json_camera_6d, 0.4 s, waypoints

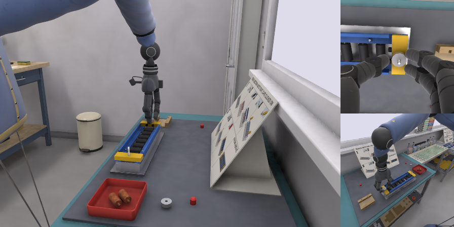R -81 11 1113, -1 95 30, 18 -29 94, 27, tips 0 -25 177, 15 24 178, -15 24 178. Base. Camera 442, 1 -95 -30
{"arm": {"position": [-0.081, 0.011, 1.113], "rotation": [-0.984, -0.067, 0.164, 0.177, -0.294, 0.939], "gripper": 0.027, "thumb": [0.000, -0.025, 0.177], "index": [0.015, 0.024, 0.178], "middle": [-0.015, 0.024, 0.178]}, "base": [0.000, 0.000, 0.000]}

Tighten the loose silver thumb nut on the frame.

{"arm": {"position": [-0.079, 0.011, 1.113], "rotation": [-0.822, 0.159, -0.547, -0.570, -0.256, 0.781], "gripper": 0.027, "thumb": [0.000, -0.026, 0.177], "index": [0.015, 0.024, 0.178], "middle": [-0.015, 0.024, 0.178]}, "base": [0.000, 0.000, 0.000]}
